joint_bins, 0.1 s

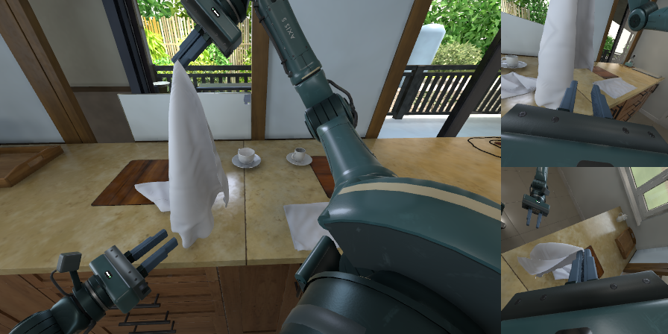R joints 94 55 -38 80 -71 101 -88, 489 -291 491, 37 66 -65, 65 31 69, 2. L joints 64 29 -95 104 -140 -12 23, 399 -131 165, 11 -99 0, -99 -11 1, 27. Torso joints 481. Head -47 34. Camera 90 -65 528, 56 -61 -55, -73 -68 0

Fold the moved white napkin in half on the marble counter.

128 128 128 128 128 128 128 0 122 126 133 129 128 133 124 56 128 128 128
